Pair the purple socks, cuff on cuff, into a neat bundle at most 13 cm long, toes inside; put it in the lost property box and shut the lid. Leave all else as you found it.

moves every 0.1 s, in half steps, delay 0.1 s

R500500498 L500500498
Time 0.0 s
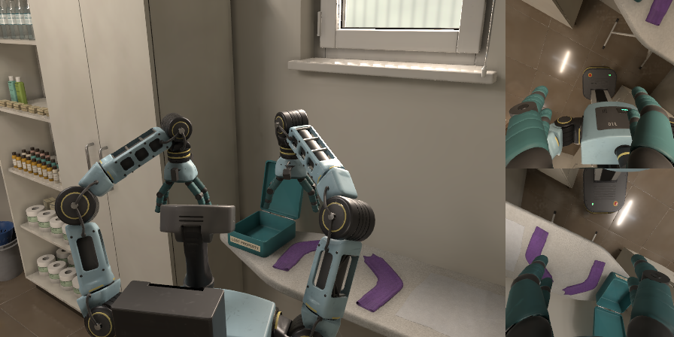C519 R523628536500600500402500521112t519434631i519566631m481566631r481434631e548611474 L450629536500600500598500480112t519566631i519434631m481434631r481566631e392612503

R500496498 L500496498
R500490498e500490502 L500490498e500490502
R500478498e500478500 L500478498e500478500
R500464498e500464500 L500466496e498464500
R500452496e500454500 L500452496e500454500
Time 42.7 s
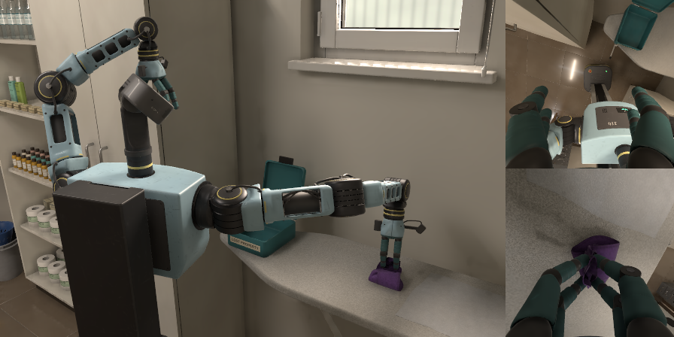C519 R597686552492597476467474409006t519488633i519510633m481509634r481488633e553614509 L424571594500600500593500463112t519566631i519434631m481434631r481566631e361554572

R504502517512498496500t499454495i500551496m500554494r500449495
R505504519525500493500t499478495i500526494m500527493r500474494
R504506521533500488500t500491497m500509497r500491497
R505506524538500487500
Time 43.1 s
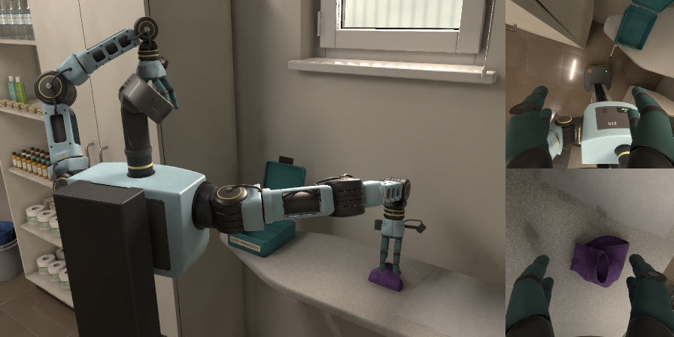C519 R598687556494598483467481407112t518434632i519565632m481566631r481435632e553614510 L424571595500600500593500463112t519566631i519434631m481434631r481566631e361554572

R507506529531500489500
R511502537523500492500
R513496542
R512486544
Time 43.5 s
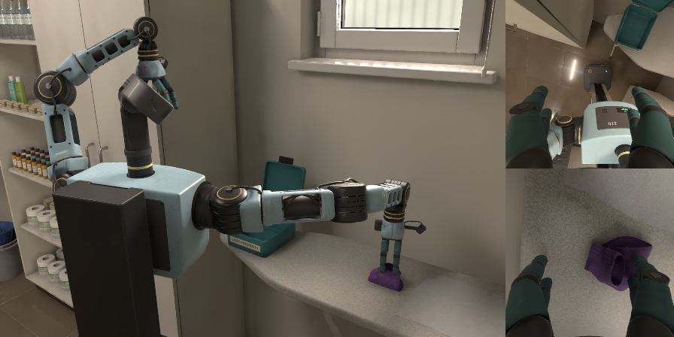C519 R600688561499600499467498406112t519434631i519566631m481566631r481434631e553614504 L424571594500600500593500463112t519566631i519434631m481434631r481566631e361554572

R506464526
R498440504
R485436463
R472450428
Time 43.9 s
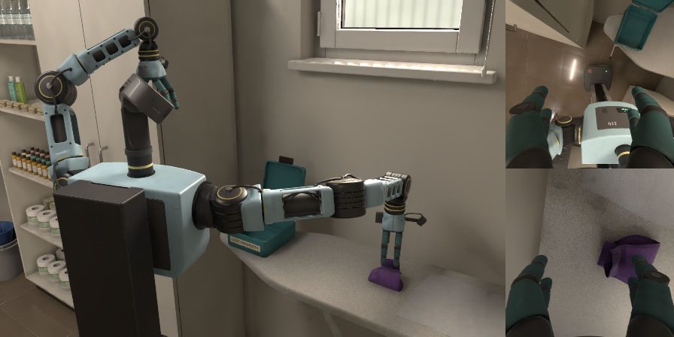C519 R601682565500600500467500406112t519433631i519566631m481566631r481434631e553613508 L424571595500600500593500463112t519566631i519434631m481434631r481566631e361554572

R467470408
R466486410
R474494433
hold
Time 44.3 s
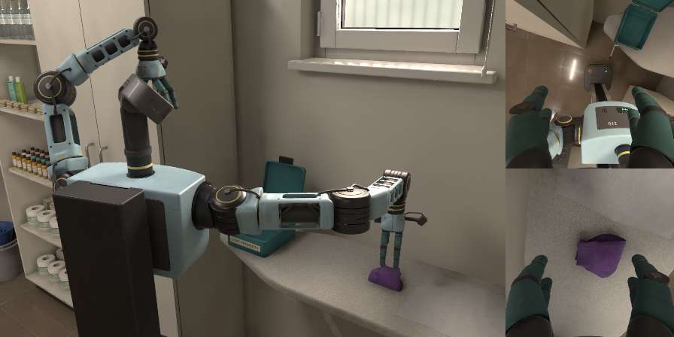C519 R597677552501600500467501406112t519433631i519566631m481566631r481434631e552614492 L424571594500600500593500463112t519566631i519434631m481434631r481566631e361554572

R490498483
hold
hold
hold
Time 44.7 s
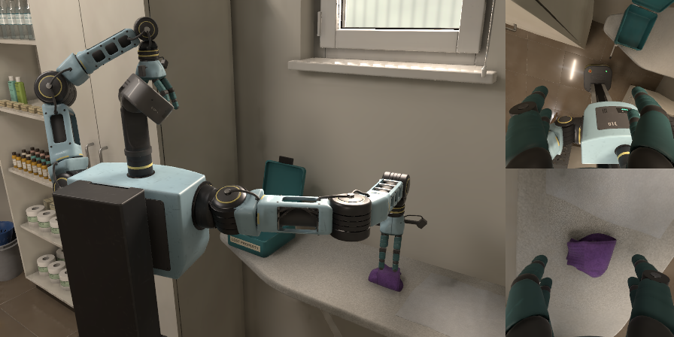C519 R596677549500600500467500406112t519433631i519566631m481566631r481434631e551615486 L424571595500600500593500463112t519566631i519434631m481434631r481566631e361554572

hold
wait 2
R497498497
hold
hold
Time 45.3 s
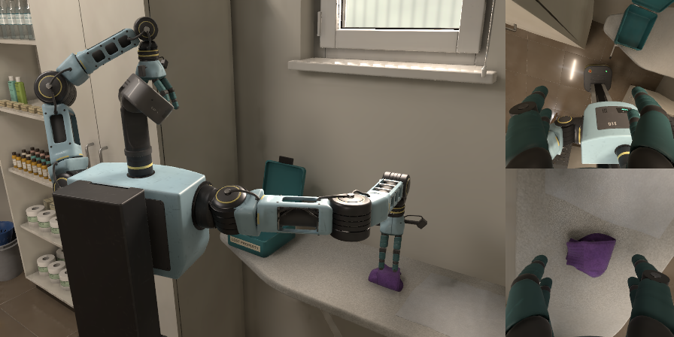C519 R596677549500600500467500406112t519433631i519566631m481566631r481434631e551615486 L424571595500600500593500463112t519566631i519434631m481434631r481566631e361554572

hold
Rt500497499i500503499m500503499r500497499
Rt500494497i500506497m500506497r500494497
Rm500506497r500494497
hold
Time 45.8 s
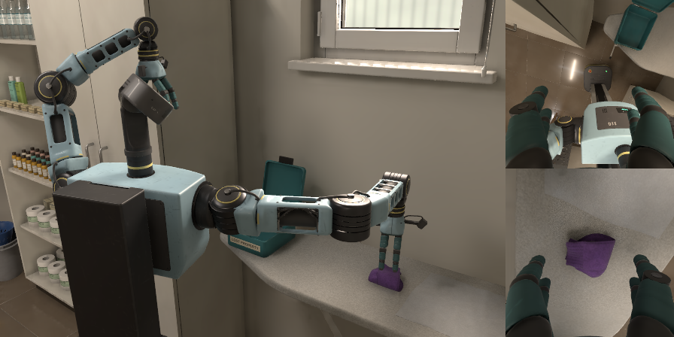C519 R596677548500600500467500406112t519430629i519570630m481570630r481430630e551616486 L424571594500600500593500463112t519566631i519434631m481434631r481566631e361554572

hold
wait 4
R496516500
R493534501
R490552502
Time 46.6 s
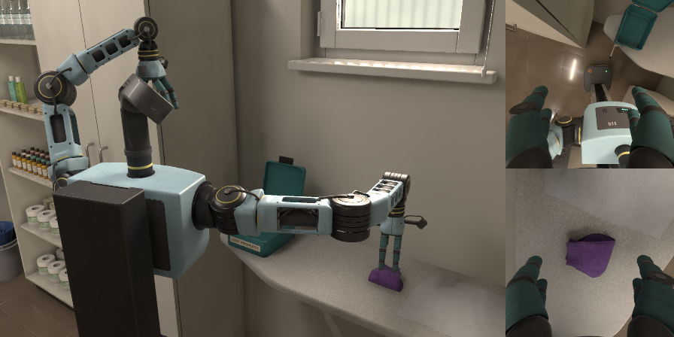C519 R596678548500600500467500406112t519428628i519572628m481572628r481428628e551616486 L424571594500600500593500463112t519566631i519434631m481434631r481566631e361554572

R490558502
R493560501
R494558500
R496554498
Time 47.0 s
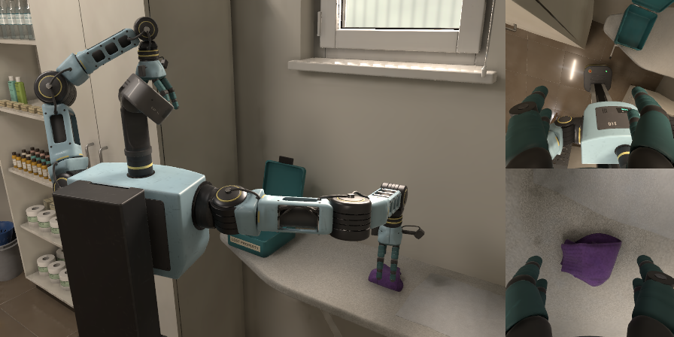C519 R595687549500600500467500406112t519428628i519572628m481573628r481428628e552616487 L424571594500600500593500463112t519566631i519434631m481434631r481566631e361554572

R497546497
R499530497
R498516499
hold
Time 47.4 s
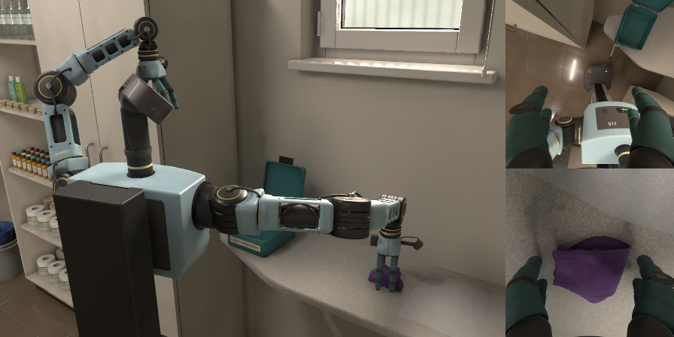C519 R595695549500600500467500406112t519428628i519572628m481573628r481428628e552617489 L424571594500600500593500463112t519566631i519434631m481434631r481566631e361554572

R496500498
hold
hold
Rt500512503i500494502m500495502r500506502
Rt500520506i500490504m500490504r500510504
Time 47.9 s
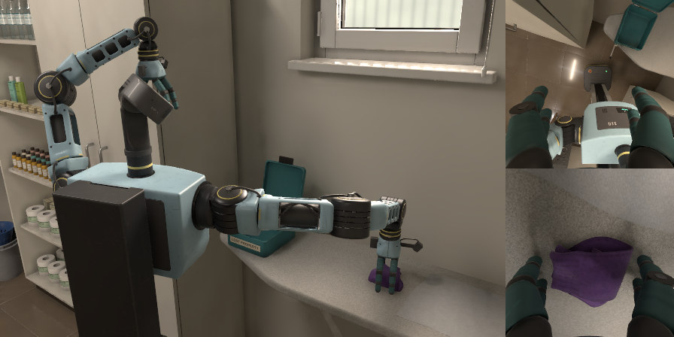C519 R594696549500600500467500406112t519428628i519572628m481573628r481428628e552617489 L424571594500600500593500463112t519566631i519434631m481434631r481566631e361554572

Rt500531507i500483506m500483506r500517506
Rt500532503i500483505m500483505r500517505
Rt500526500i500482504m500482504r500518504
Rt500525497i500482503m500482503r500518503
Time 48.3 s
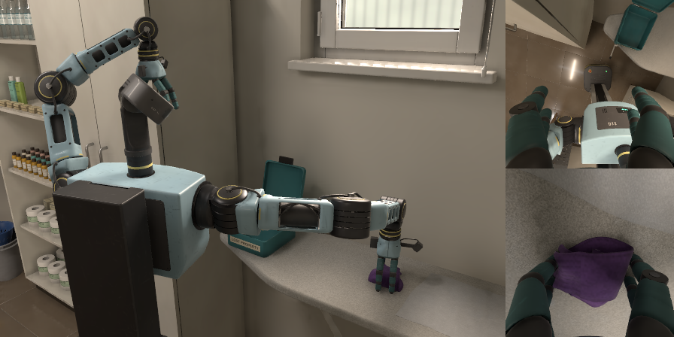C519 R594695549500600500467500406084t519457635i519558633m481558633r481442633e552617489 L424571594500600500593500463112t519566631i519434631m481434631r481566631e361554572

Rt500525494i500482502m500482502r500518502
Rt500519493i500484501m500484501r500515501
Rt500503497i500482500m500482500r500518500
Rt500493501i500482499m500482499r500518499
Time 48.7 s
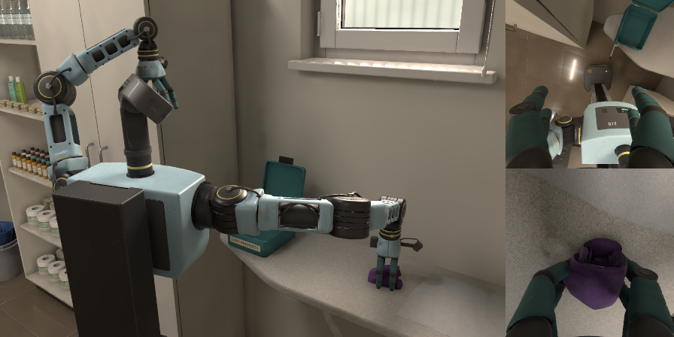C519 R594695549500600500467500406035t519488630i519540636m481540636r481460636e552617489 L423571594500600500593500463112t519566631i519434631m481434631r481566631e361554572

Rt500490502i500483498m500483498r500517498
Rt500494502
Ri500497499m500496499r500503499
hold
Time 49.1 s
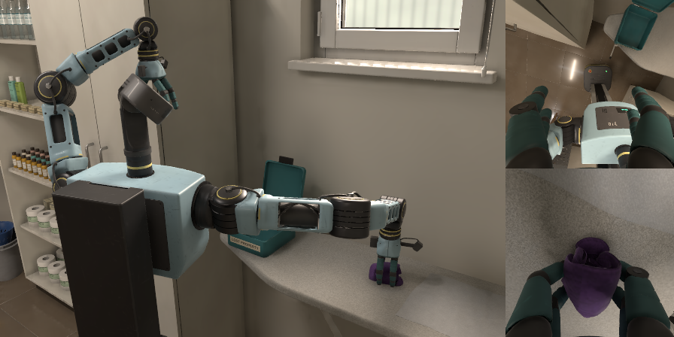C519 R594695549500600500467500406026t519480631i519522635m481523635r481477635e552617489 L424571594500600500593500463112t519566631i519434631m481434631r481566631e361554572

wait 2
Ri500497499m500497499r500503499
R498498499i500494499m500494499r500506499
R498490499i500493498m500493498r500508498
R498476499m500492498r500508498
R498446499
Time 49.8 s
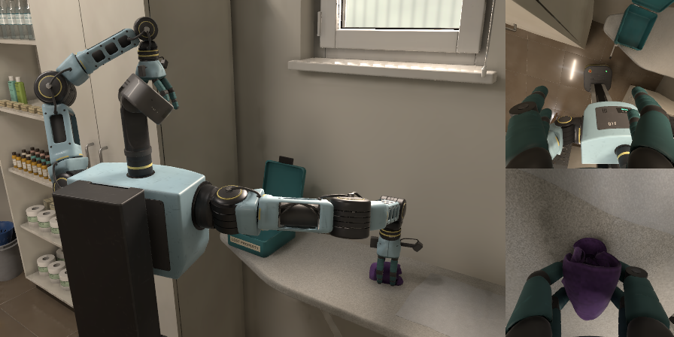C519 R594695549500600500467500406023t519479631i519518634m481518634r481481634e552617489 L424571594500600500593500463112t519566631i519434631m481434631r481566631e361554572

R496418500r500503499
R492396503
R484386508
R461394525500504500500
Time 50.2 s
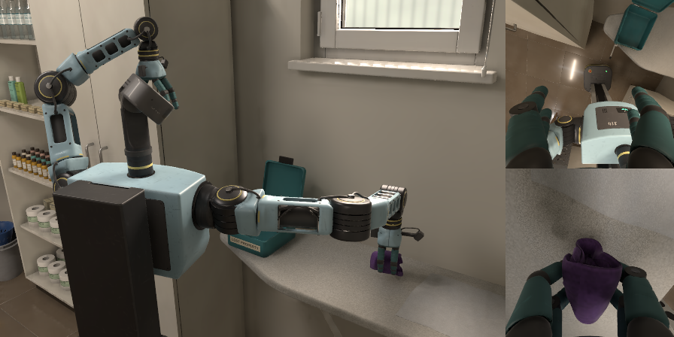C519 R594685549500600500467500406020t519479631i519515633m481514633r481485633e551616486 L424571594500600500593500463112t519566631i519434631m481434631r481566631e361554572

R434410544500506500500
R409440564497510501500e503482523
R390464578497510501500e504480532
R379484584499512502500e507478546
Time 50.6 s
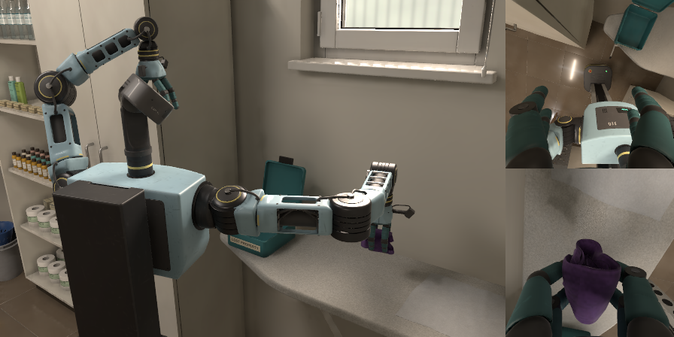C519 R586670555501600500464501407020t519479631i519515633m481514633r481485633e551615486 L424571594500600500593500463112t519566631i519434631m481434631r481566631e361554572

R375494587500512500500e506476552
R373498586500512500500e505472561
R373498586502512501500
R373498588501512503500
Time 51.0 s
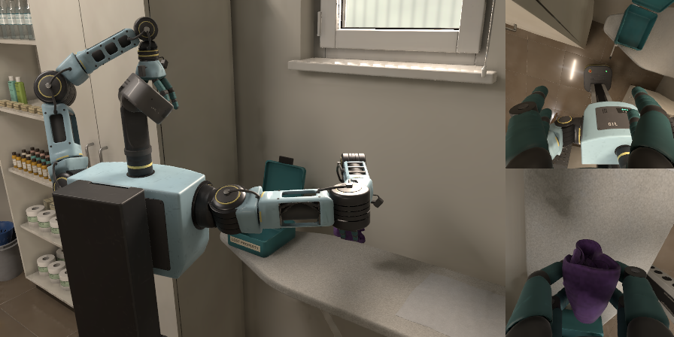C519 R568668569501600499458500409020t519479631i519515633m481514633r481485633e552611494 L424571595500600500593500463112t519566631i519434631m481434631r481566631e361554572

R373498588501512503500
R373498588501512503500
R373500588501512503500
R372500590502514501500e475470607
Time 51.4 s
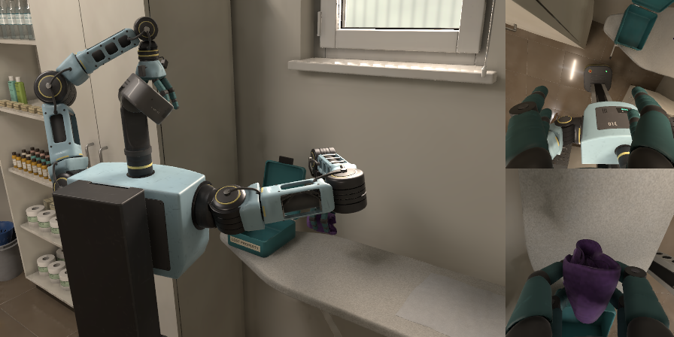C519 R548668583501600499452500412020t519479631i519515633m481514633r481485633e552607507 L424571594500600500593500463112t519566631i519434631m481434631r481566631e361554572

R372500590502514501500
R373498588502512501500
R373498588501512503500
R373500588501512503500
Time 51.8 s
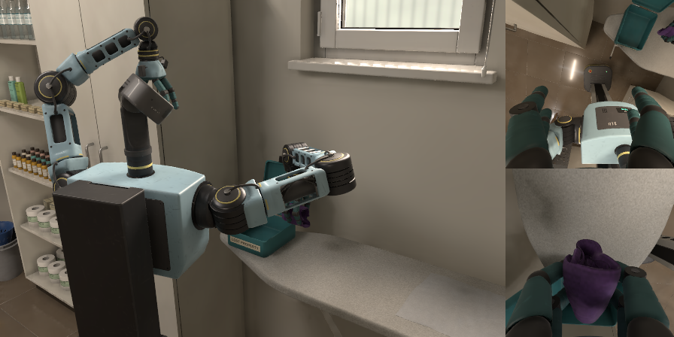C519 R529668597501600499446500416020t519479631i519515633m481514633r481485633e548602524 L424571595500600500593500463112t519566631i519434631m481434631r481566631e361554572

R375500587501512503500
R389500575502510501500
R408500559502508501500
R439500538502506501500
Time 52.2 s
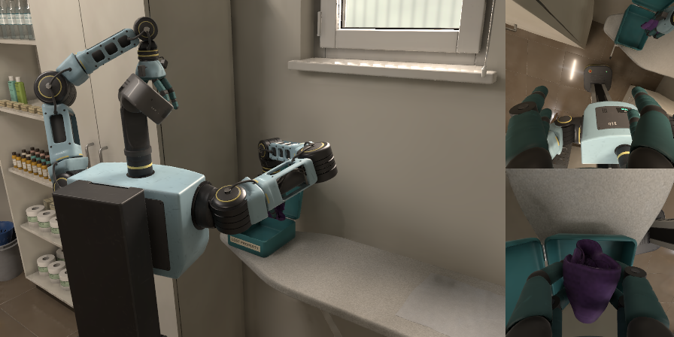C519 R510668611500600499441499419020t519479631i519515633m481514633r481485633e538601541 L423571595500600500593500463112t519566631i519434631m481434631r481566631e361554572

R468500519
hold
hold
hold
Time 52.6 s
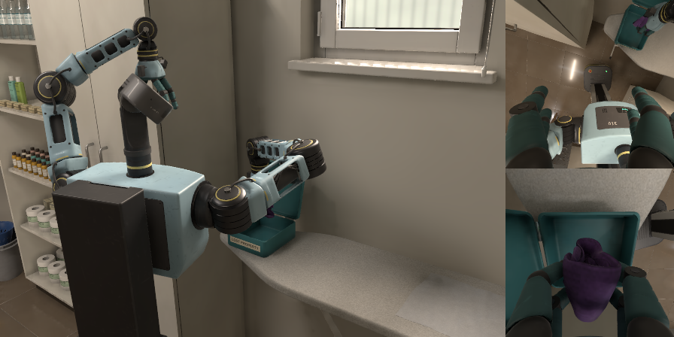C519 R502668616500600499439500421020t519479631i519515633m481514633r481485633e534601547 L423571595500600500593500463112t519566631i519434631m481434631r481566631e361554572

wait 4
R501498498
hold
hold
hold
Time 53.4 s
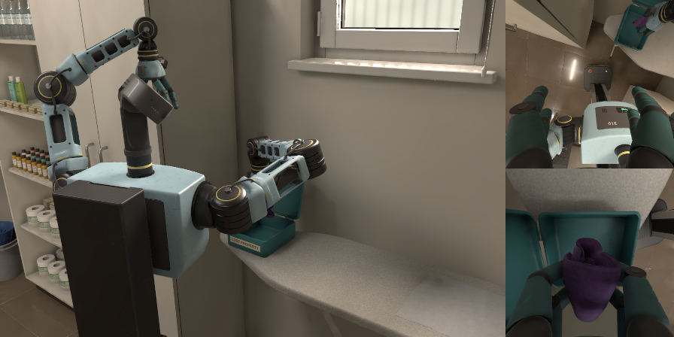C519 R502668616500600500439500421020t519479631i519515633m481514633r481485633e534601547 L423571595500600500593500463112t519566631i519434631m481434631r481566631e361554572

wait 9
R499524497
R499552497
R499582497
R501596498
R501594498e494538515
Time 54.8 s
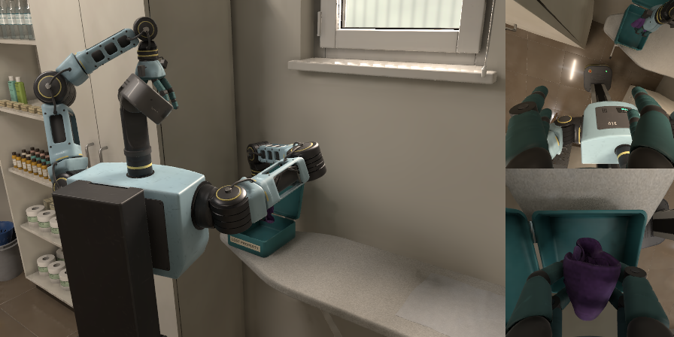C519 R502674616500600499439500421020t519479631i519515633m481514633r481485633e534604548 L423571595500600500593500463112t519566631i519434631m481434631r481566631e361554572

R499582497e491532516
R497570497
R497556497
R499538497
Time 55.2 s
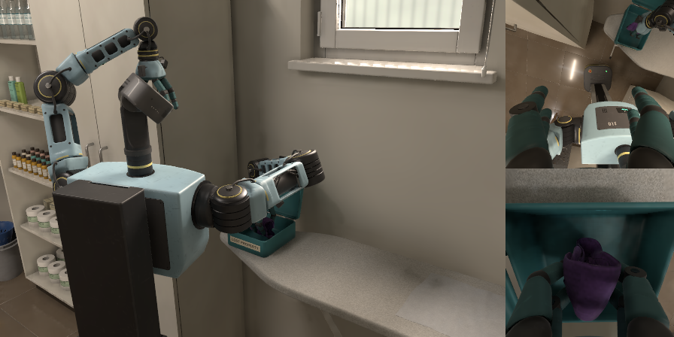C519 R502688616500600499439499421020t519479631i519515633m481514633r481485633e533610550 L423571595500600500593500463112t519566631i519434631m481434631r481566631e361554572

hold
hold
hold
hold
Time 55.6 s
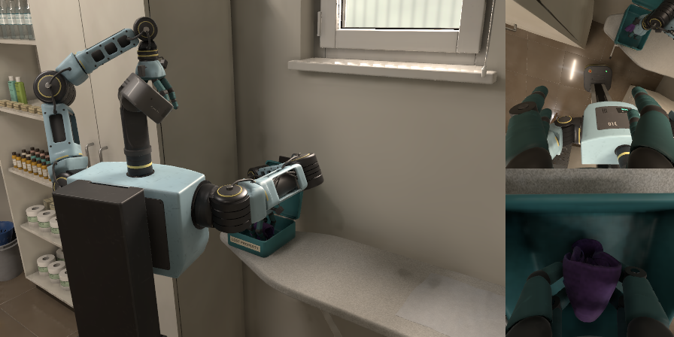C519 R502693616500600500439500421020t519479631i519515633m481514633r481485633e532612551 L423571595500600500593500463112t519566631i519434631m481434631r481566631e361554572

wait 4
Rt500490499i500507498m500507498r500493498
Rt500475501i500510500m500509500r500490500
Rt500473502i500517503m500517503r500483503
Rt500478500i500517502m500517502r500483502
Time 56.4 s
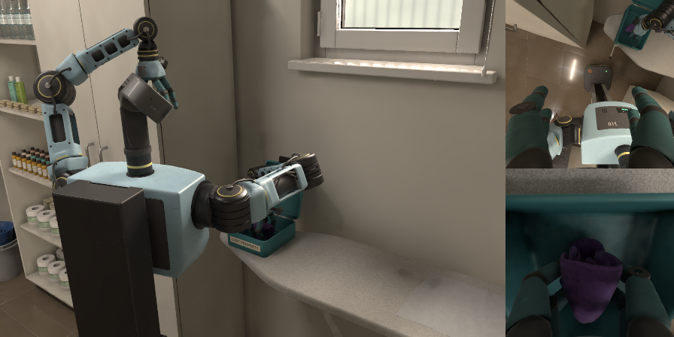C519 R502693616500600500439500421035t519469632i519520632m481518632r481480632e532612551 L423571595500600500593500463112t519566631i519434631m481434631r481566631e361554572

Rt500482499i500517501m500517501r500483501
Rt500485499i500518500m500518500r500482500
Rt500487499i500518499m500518499r500482499
Rt500489498i500517498m500518498r500483498
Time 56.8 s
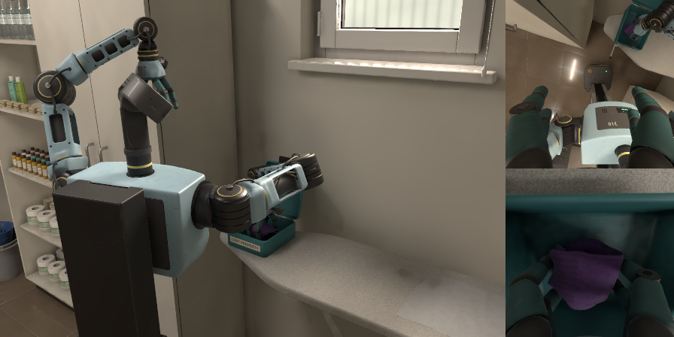C519 R502693616500600500439500421082t519441632i519540634m481538634r481461634e532612551 L423571595500600500593500463112t519566631i519434631m481434631r481566631e361554572

Ri500515497m500515497r500485497
Ri500512498m500512498r500489498
Rt500499499i500509498m500509498r500492498
Ri500507498m500506499r500493499
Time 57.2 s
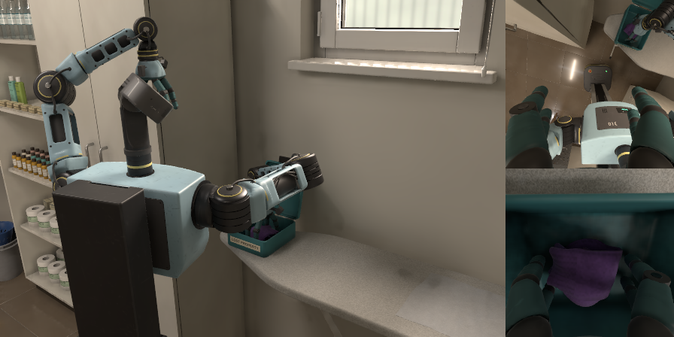C519 R502693616500600500439500421111t519431630i519558632m481557632r481442632e532612551 L423571595500600500593500463112t519566631i519434631m481434631r481566631e361554572

Ri500507498m500506499r500494499
Rm500505499r500495499
Ri500504499m500505499r500494499
R501486498t500515502i500486501m500487500r500513500
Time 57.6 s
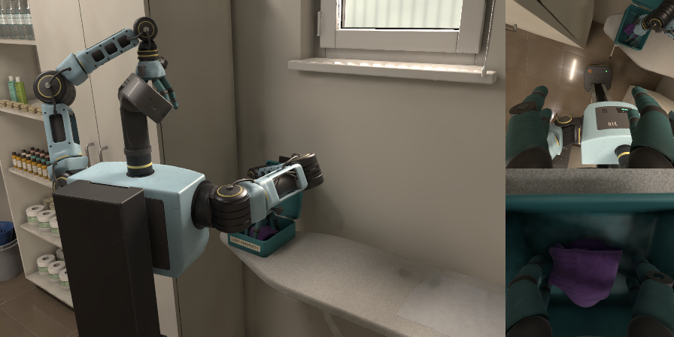C519 R502693616500600500439500421112t519430629i519566630m481564631r481435631e532612551 L423571595500600500593500463112t519566631i519434631m481434631r481566631e361554572

R501460498t500516502m500487501r500513501
R501428498t500514500i500487500m500488500r500512500
R498398499t500511500i500489500m500489500r500511500
R500380500503500499500t500511500i500489500m500490500r500511500
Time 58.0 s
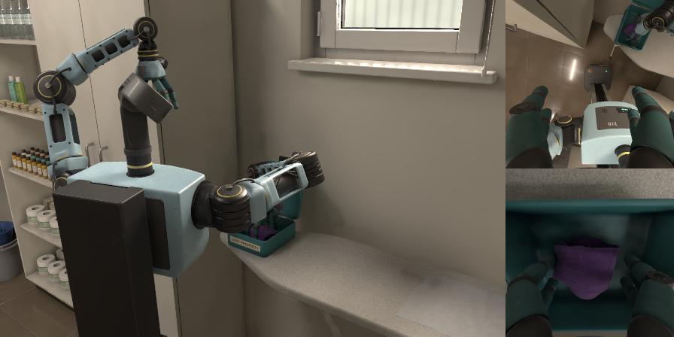C519 R503689616500600500439500421092t519446631i519554631m481554631r481445631e533610550 L423571595500600500593500463112t519566631i519434631m481434631r481566631e361554572

R503368503504500495500t500504500i500495500m500496500r500504500
R509364510508500492500t500513500i500480500m500480500r500520500
R513360516511500489500t500503500i500497500m500497500r500504500
R517360522516500487500t500511500i500484499m500484499r500516499
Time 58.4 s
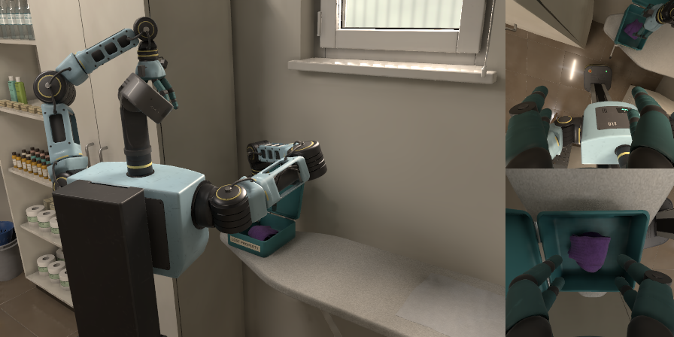C519 R503669617502600502439503421071t519456631i519543631m481543632r481456632e534601547 L423571595500600500593500463112t519566631i519434631m481434631r481566631e361554572

R521358528520500482500t500497499i500506499m500506499r500495499e484436487
R526358532523500481500t500496500
R527356535525500480500
R531362539525500480500i500504500m500504500
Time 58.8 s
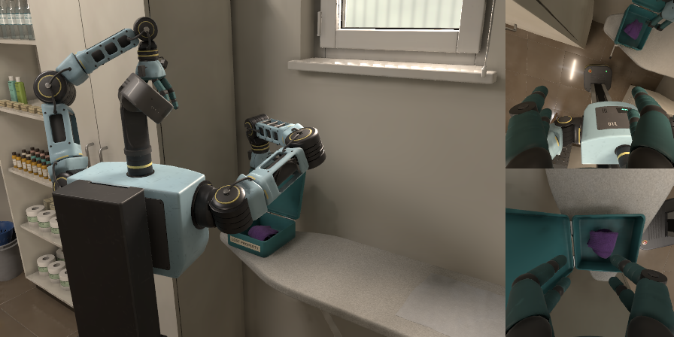C519 R507646622510599512439516422063t519459631i519539631m481539631r481461631e532592545 L423571595500600500593500463112t519566631i519434631m481434631r481566631e361554572

R538372548525500480500
R549396564520500482500
R559426576516500487500
R564460581
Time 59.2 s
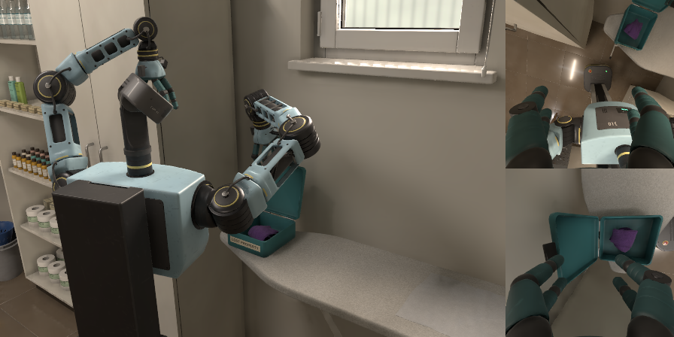C519 R513626630520595525442532425070t519457631i519543631m481543631r481457631e528585545 L423571594500600500593500463112t519566631i519434631m481434631r481566631e361554572

R560484575
R546498556503500497500
R527502533
hold
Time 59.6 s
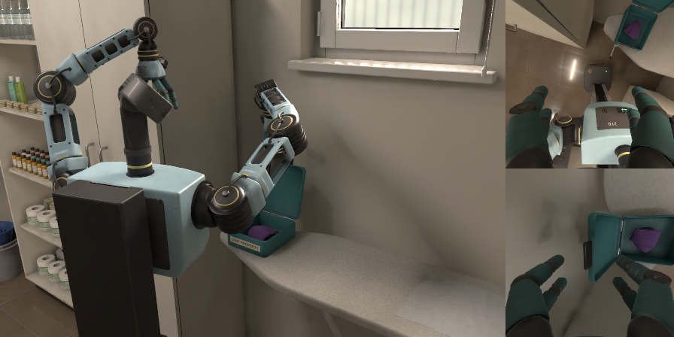C519 R522620642522593528443536426070t519457631i519543631m481543631r481457631e520586552 L423571595500600500593500463112t519566631i519434631m481434631r481566631e361554572

R504502502
hold
hold
hold
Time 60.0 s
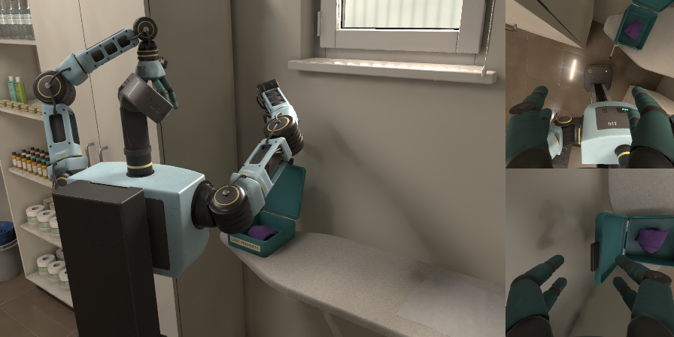C519 R524621644523593529443537427070t519457631i519543631m481543631r481457631e519587554 L423571594500600500593500463112t519566631i519434631m481434631r481566631e361554572

hold
hold
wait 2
R501524498
R504548502
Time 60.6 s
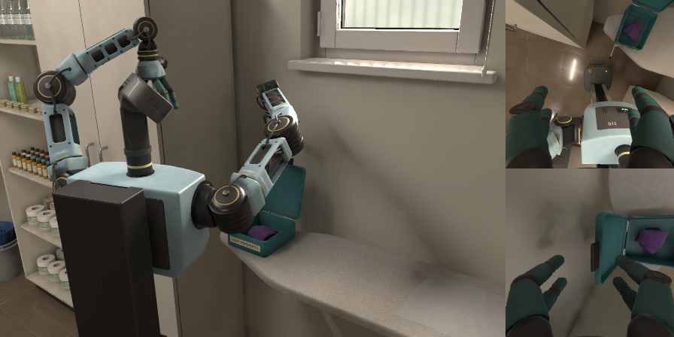C519 R524621644523593529443537427070t519457631i519543631m481543631r481457631e519587553 L423571595500600500593500463112t519566631i519434631m481434631r481566631e361554572

R507572505
R505578504
R486568481503500499500
R463546452506500496500
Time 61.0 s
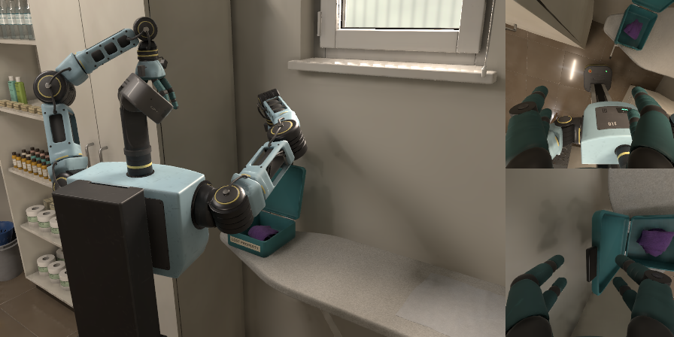C519 R525630645523593529443537427070t519457631i519543631m481543631r481457631e522590554 L423571595500600500593500463112t519566631i519434631m481434631r481566631e361554572

R443526424509500495500e552478443
R431512406509500493500e545468439
R425512400509500493500
R422522396509500493500
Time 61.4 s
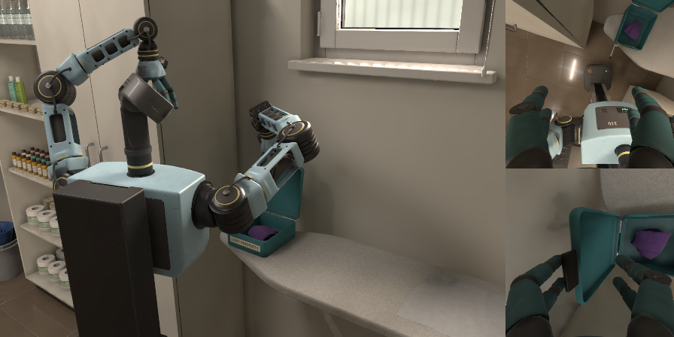C519 R518636637526591533444542428070t519457631i519543631m481543631r481457631e529588546 L423571595500600500593500463112t519566631i519434631m481434631r481566631e361554572

R423540399509500493500
R424554401509500493500
R428568407508500492500
R432578413507500494500
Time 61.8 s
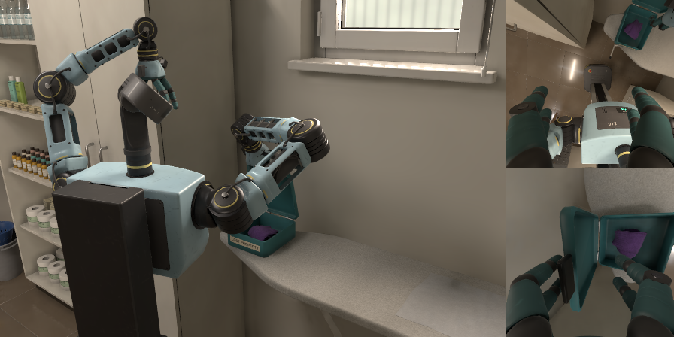C519 R506642621530587539446549431070t519457631i519543631m481543631r481457631e534586538 L423571595500600500593500463112t519566631i519434631m481434631r481566631e361554572

R441586424
R448590433503500499500e495514517
R458588444
R466586456
